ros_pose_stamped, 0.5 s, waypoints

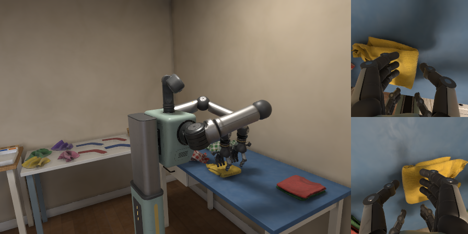R 419 -41 922, 7 13 -99, 10 99 14, 44, tips 0 -32 145, 23 30 147, 0 30 147, -23 30 147. L 539 -49 922, -5 13 -99, -9 -99 -13, 45, tips 0 32 145, 23 -31 147, 0 -31 147, -23 -30 147. Base. Camera -550 -1095 1559, 50 84 -21, 86 -52 -5
right_pose: {position: {x: 0.4194, y: -0.0407, z: 0.9221}, orientation: {x: 0.051, y: 0.996, z: 0.067, w: 0.033}}
right_gripper: {position: 0.0442}
right_thumb: {thumb_x: 0.0000, thumb_y: -0.0318, thumb_z: 0.1451}
right_index: {index_x: 0.0230, index_y: 0.0302, index_z: 0.1466}
right_middle: {middle_x: 0.0000, middle_y: 0.0302, middle_z: 0.1466}
right_ring: {ring_x: -0.0230, ring_y: 0.0302, ring_z: 0.1468}
left_pose: {position: {x: 0.5391, y: -0.0490, z: 0.9223}, orientation: {x: -0.997, y: 0.045, z: 0.026, w: 0.064}}
left_gripper: {position: 0.0449}
left_thumb: {thumb_x: 0.0000, thumb_y: 0.0320, thumb_z: 0.1451}
left_index: {index_x: 0.0230, index_y: -0.0306, index_z: 0.1466}
left_middle: {middle_x: 0.0000, middle_y: -0.0306, middle_z: 0.1465}
left_ring: {ring_x: -0.0230, ring_y: -0.0303, ring_z: 0.1467}
base: {forward: 0.0000, left: 0.0000, turn_left: 0.000}

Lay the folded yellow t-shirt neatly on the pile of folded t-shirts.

right_pose: {position: {x: 0.4210, y: -0.0351, z: 0.8689}, orientation: {x: 0.063, y: 0.994, z: 0.081, w: 0.036}}
right_thumb: {thumb_x: 0.0000, thumb_y: -0.0313, thumb_z: 0.1451}
right_index: {index_x: 0.0230, index_y: 0.0296, index_z: 0.1466}
right_middle: {middle_x: 0.0000, middle_y: 0.0296, middle_z: 0.1465}
right_ring: {ring_x: -0.0230, ring_y: 0.0297, ring_z: 0.1467}
left_pose: {position: {x: 0.5371, y: -0.0470, z: 0.8704}, orientation: {x: -0.994, y: 0.060, z: 0.026, w: 0.083}}
left_gripper: {position: 0.0446}
left_thumb: {thumb_x: 0.0000, thumb_y: 0.0321, thumb_z: 0.1451}
left_index: {index_x: 0.0230, index_y: -0.0307, index_z: 0.1465}
left_middle: {middle_x: 0.0000, middle_y: -0.0308, middle_z: 0.1464}
left_ring: {ring_x: -0.0230, ring_y: -0.0304, ring_z: 0.1466}
base: {forward: 0.0001, left: 0.0001, turn_left: 0.000}
